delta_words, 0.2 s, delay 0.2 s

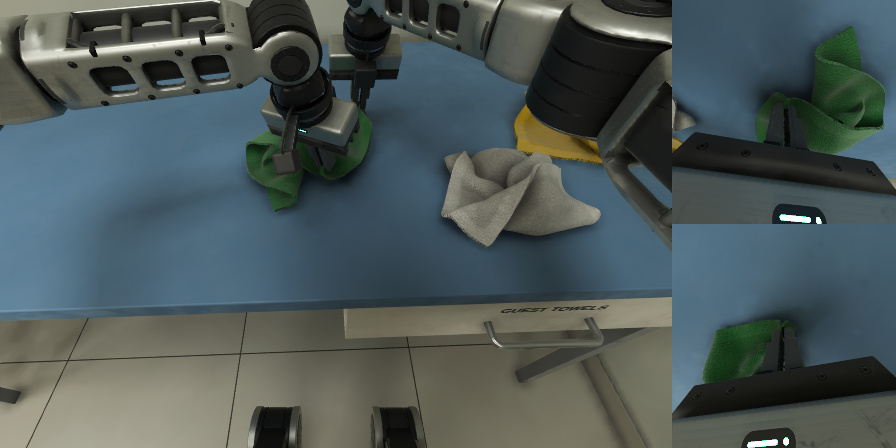R 43 311 539, -1 95 31, 100 0 4, 4. L -17 311 370, 15 94 31, -90 0 43, 4. Base. Head 0 52. Camera 1156, 0 79 62, 100 0 0

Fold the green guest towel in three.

R left 1 up 25 near 11 tipnear 1 cw 13 tipleft 4 close 4 L left 21 up 25 near 5 tipnear 1 cw 4 tipleft 5 close 4 B500500500
